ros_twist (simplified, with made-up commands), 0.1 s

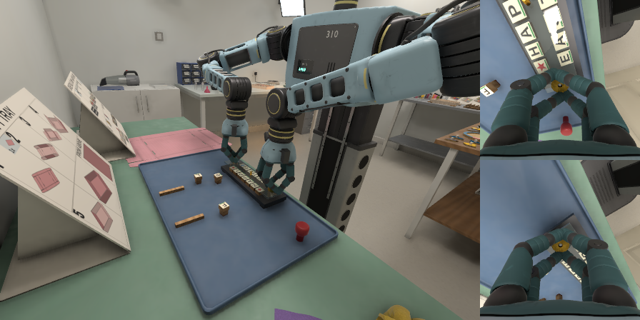R 329 -99 60, 0 0 -100, -83 56 0, 0, tips 20 0 127, 19 6 131, -19 7 132, -19 -2 130. L 324 105 60, 0 0 -100, -95 32 0, 0, tips 19 -2 126, 19 -9 132, -19 1 126, -19 8 132. Base. Camera 671 471 374, -49 -75 -44, -85 52 6

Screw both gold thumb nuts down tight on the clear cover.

right_twist: {linear: {x: 0.000, y: -0.002, z: -0.004}, angular: {x: -0.01, y: 0.01, z: -1.87}}
right_gripper: {position: 0.000}
right_thumb: {thumb_x: 0.000, thumb_y: 0.000, thumb_z: 0.000}
right_index: {index_x: 0.000, index_y: 0.000, index_z: 0.000}
right_middle: {middle_x: 0.000, middle_y: 0.000, middle_z: 0.000}
right_ring: {ring_x: 0.000, ring_y: 0.000, ring_z: 0.000}
left_twist: {linear: {x: 0.000, y: 0.000, z: 0.000}, angular: {x: -0.01, y: 0.00, z: -1.85}}
left_gripper: {position: 0.000}
left_thumb: {thumb_x: 0.000, thumb_y: 0.000, thumb_z: 0.000}
left_index: {index_x: 0.000, index_y: 0.000, index_z: 0.000}
left_middle: {middle_x: 0.000, middle_y: 0.000, middle_z: 0.000}
left_ring: {ring_x: 0.000, ring_y: 0.000, ring_z: -0.010}
cmd_vel: {linear: {x: 0.000, y: 0.000}, angular: {z: 0.00}}
